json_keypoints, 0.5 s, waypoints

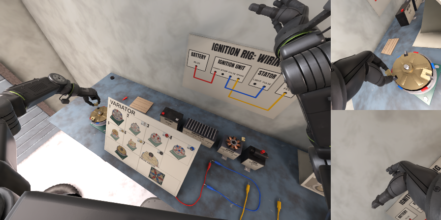R 541 -181 587, 77 61 17, 61 -79 4, 81, tips 13 -10 103, 18 89 104, 3 90 105, -11 90 102, -24 88 86. L 561 452 123, 0 -1 -100, -62 79 -1, 7, tips 14 -25 104, 13 -52 105, 6 -37 52, -8 -36 47, -19 -35 43. Base. Camera 130 10 672, 62 7 -78, 12 -99 0
{"right": {"points": [448.6, -254.0, 566.9, 510.6, -141.1, 585.4, 572.3, -220.5, 589.3], "thumb": [12.5, -10.4, 103.3], "index": [17.8, 89.0, 104.3], "middle": [3.3, 89.6, 105.3], "ring": [-10.6, 89.9, 102.2], "little": [-23.7, 87.9, 85.8]}, "left": {"points": [560.9, 453.6, 242.6, 552.8, 463.3, 122.5, 569.8, 441.6, 122.8], "thumb": [13.8, -24.8, 104.3], "index": [13.1, -52.2, 105.4], "middle": [5.7, -37.5, 52.4], "ring": [-8.2, -36.2, 46.7], "little": [-18.5, -35.5, 42.8]}, "base": [0.0, 0.0, 0.000]}

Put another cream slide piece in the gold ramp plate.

{"right": {"points": [447.6, -254.2, 567.0, 509.5, -141.4, 585.8, 571.3, -220.7, 589.6]}, "left": {"points": [559.9, 455.8, 233.7, 554.0, 463.4, 113.6, 566.1, 447.5, 113.7], "thumb": [13.8, -36.8, 100.3], "index": [15.2, -40.7, 101.3], "middle": [5.7, -37.5, 52.3], "ring": [-8.3, -36.3, 46.4], "little": [-18.3, -35.5, 43.0]}, "base": [0.0, -0.1, 0.000]}
